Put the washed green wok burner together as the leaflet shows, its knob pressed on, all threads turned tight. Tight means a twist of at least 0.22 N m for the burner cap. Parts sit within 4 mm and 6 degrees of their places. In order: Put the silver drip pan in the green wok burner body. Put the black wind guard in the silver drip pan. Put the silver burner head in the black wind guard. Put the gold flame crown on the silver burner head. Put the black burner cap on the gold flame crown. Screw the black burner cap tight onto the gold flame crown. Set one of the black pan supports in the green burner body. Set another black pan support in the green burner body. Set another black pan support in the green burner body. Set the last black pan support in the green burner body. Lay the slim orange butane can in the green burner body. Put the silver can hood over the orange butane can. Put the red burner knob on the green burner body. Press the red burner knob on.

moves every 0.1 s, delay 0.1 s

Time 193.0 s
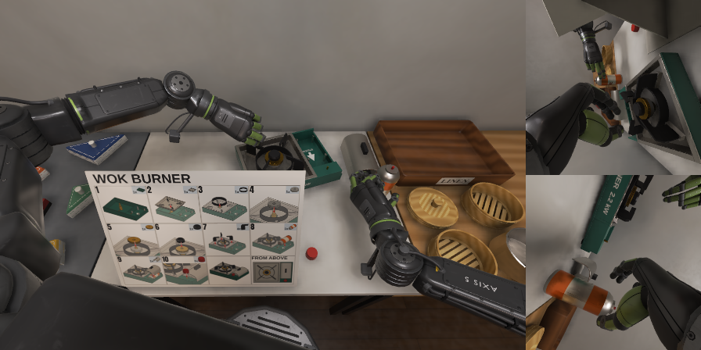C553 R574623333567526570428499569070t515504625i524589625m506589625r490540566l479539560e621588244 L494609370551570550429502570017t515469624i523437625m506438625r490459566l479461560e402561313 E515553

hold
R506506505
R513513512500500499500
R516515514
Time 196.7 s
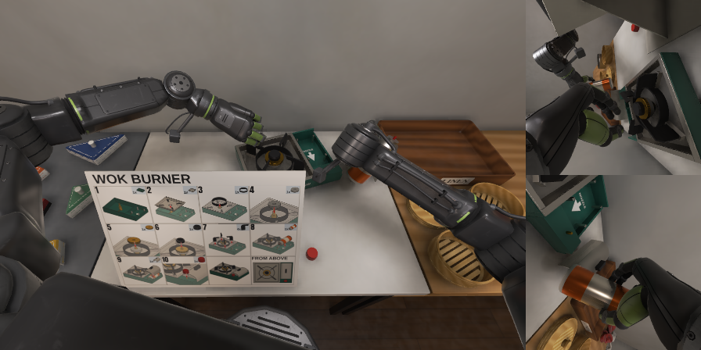C553 R573613352575567502488511599049t515514624i524578625m506578625r490543556l478541551e598586277 L494609370551570550429502570017t515469624i523437625m506438625r490459566l479461560e402561313 E515553

R490493513498515510500
R490493513499515510500
R489495513500515510500
R489495513500515511500
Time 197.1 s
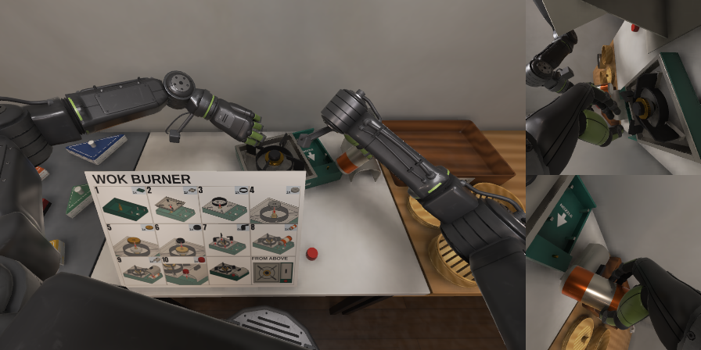C553 R567611358562577483509514599049t514514624i524578625m506578625r490543556l478542551e587584286 L494609370551570550429502570017t515469624i523437625m506438625r490459566l479461560e402561313 E515553

R490496513501515511500
R490497512501515510500
R490498512502515510500
R490498512503514511500
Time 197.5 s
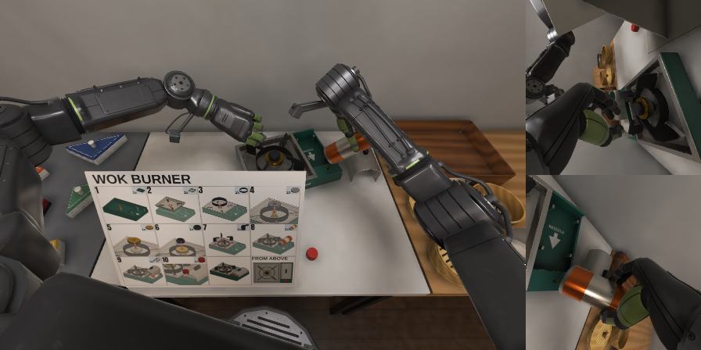C553 R562611363544585471530517594049t514514624i524578625m506578625r490543556l478542551e576581291 L494609370551570550429502570017t515469624i523437625m506438625r490459566l479461560e402561313 E515553

R490499512503514511500e483486509
R490500512504515510500e486481510
R491501511504515510500e489480509
R492502510505515510500e491481508
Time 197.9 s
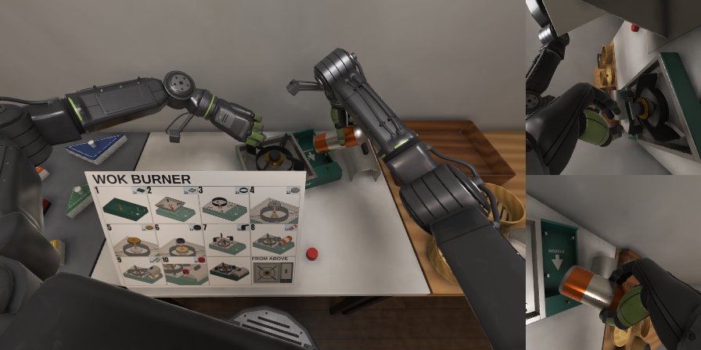C553 R556612369523592468548519586049t514514624i524578625m506578625r490543556l478542551e569575295 L494609370551570550429502570017t515469624i523437625m506438625r490459566l479461560e403561313 E515553

R491502510506515509500e491483506
R492503509506515509500e491486505
R492504508506515509500e492488503
R492505508507515509500t503530493e493489503
